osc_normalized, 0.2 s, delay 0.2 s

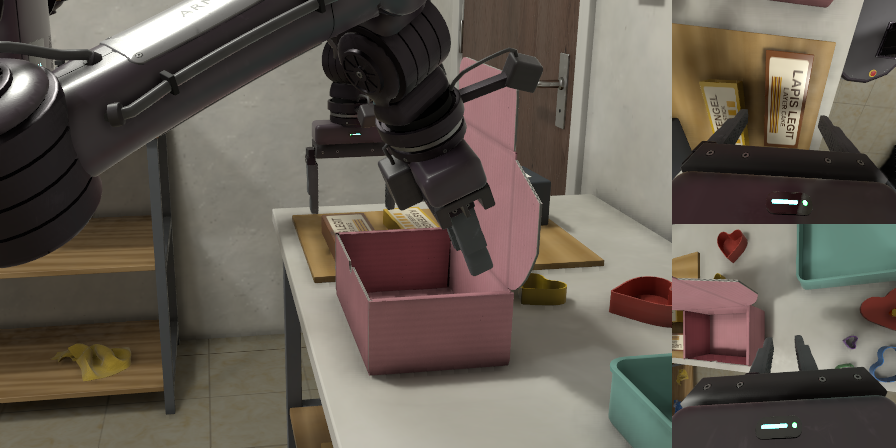R 536 -265 183, 40 28 -87, 10 -96 -26, 30. L 512 247 81, 0 0 -100, -100 -2 0, 102. Base. Camera 321 -965 429, 13 95 -30, 99 -14 -1

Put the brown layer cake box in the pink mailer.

[0.098, 0.073, 0.081, -0.084, 0.014, 0.516, 0.45, 0.000, 0.000, 0.000, 0.000, 0.000, 0.000, -0.85, 0.000, 0.000, 0.000]
